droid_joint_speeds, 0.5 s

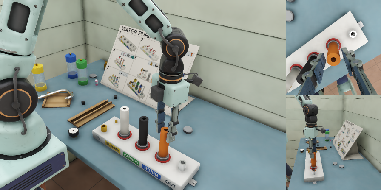R joints 11 18 -30 120 12 44 -30, 354 -243 984, 1 -1 -100, -30 -95 1, 42. Torso joints 377. Base. Camera -151 -564 1471, 66 54 -52, 66 -75 4

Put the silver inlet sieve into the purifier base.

[-0.05, -0.14, -0.04, -0.07, -0.11, 0.19, 0.10, 0.69, 0.000, 0.000, 0.000, 0.000]
